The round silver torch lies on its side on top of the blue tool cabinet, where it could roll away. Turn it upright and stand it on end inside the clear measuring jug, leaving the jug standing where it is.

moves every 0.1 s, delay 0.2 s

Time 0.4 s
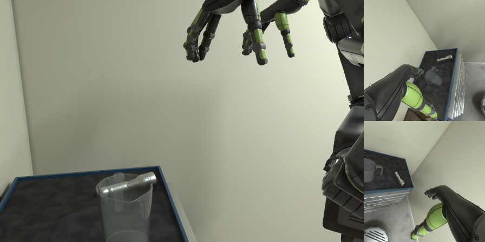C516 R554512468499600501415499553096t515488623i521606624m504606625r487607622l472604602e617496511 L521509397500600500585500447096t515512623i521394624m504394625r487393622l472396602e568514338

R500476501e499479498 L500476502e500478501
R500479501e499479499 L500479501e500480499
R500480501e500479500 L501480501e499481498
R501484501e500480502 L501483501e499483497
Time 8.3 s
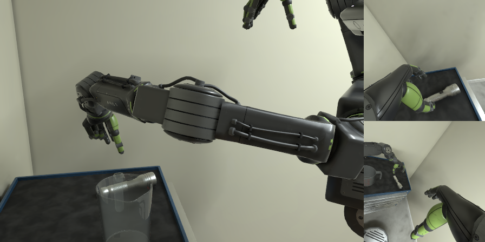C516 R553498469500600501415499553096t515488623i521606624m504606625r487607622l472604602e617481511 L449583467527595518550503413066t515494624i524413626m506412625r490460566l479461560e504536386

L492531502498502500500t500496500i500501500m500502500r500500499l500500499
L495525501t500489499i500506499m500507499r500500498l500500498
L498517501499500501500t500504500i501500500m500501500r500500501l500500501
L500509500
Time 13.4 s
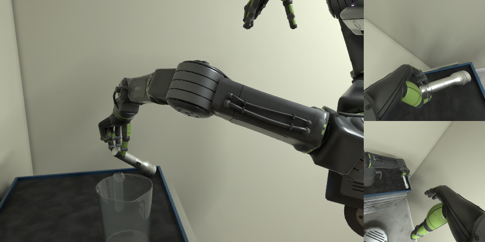C516 R554498469500600501415499553096t515488623i521606624m504606625r487607622l472604602e617481511 L454587484492599493563500422022t516472624i524436625m506435625r490459557l479459552e508525402

L515486510489500514500r500499499e508490518
L515487510489500514500e507493519
L515489511489500514500e508493521
L515490511490500514500e509493522
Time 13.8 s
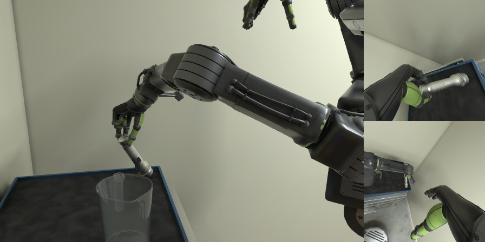C516 R553498469500600501415499553096t515488623i521606624m504606625r487607622l472604602e617481511 L458581487472593477563500423021t516472624i524436625m506435625r490458556l478458551e511520409

L514488509490500514500e509495521
L514485507489500514500e508498519
L513479503489500514500t501470489r500499499e507498515
L511472497489500513500e507494509
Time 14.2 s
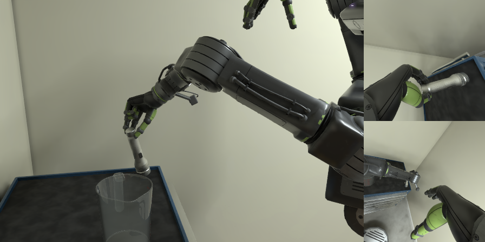C516 R553498469500600501415499553096t515488623i521606624m504606625r487607622l472604602e617481511 L463576491454580463563500423021t516472624i524436625m506435625r490458556l478458551e514518417

L508465489490500512500e503493499
L506462482493500510500
L503463474495500507500
L502466469496500504500
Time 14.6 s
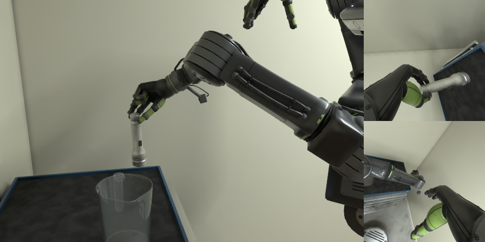C516 R554498469499600501415499553096t515488623i521606624m504606625r487607622l472604602e617481511 L466560485440564452563501422021t516472624i524436625m506435625r490457556l478458551e516514417

L502469465497500502500
L502472462
L502475460499499501500e504488462
L502478459e505490461
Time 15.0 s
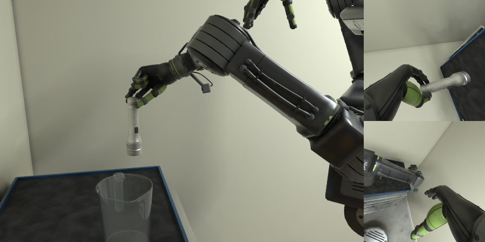C516 R554498469500600501415499553096t515488623i521606624m504606625r487607622l472604602e617481511 L466549472438560450563500422021t516472624i524436625m506435625r490457556l478458551e517507402

L503480458e504494459
L503483456e504499457
L503487455e505502456
L503490455e505506456
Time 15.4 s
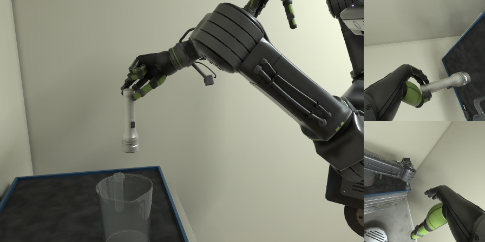C516 R553498469500600501415499553096t515488623i521606624m504606625r487607622l472604602e617481511 L468540451438560450563501422021t516472624i524436625m506435625r490457556l478458551e520505384

L504491455e506509457
L504493455e508513457
L505495456e506520458
L505496458e503527461
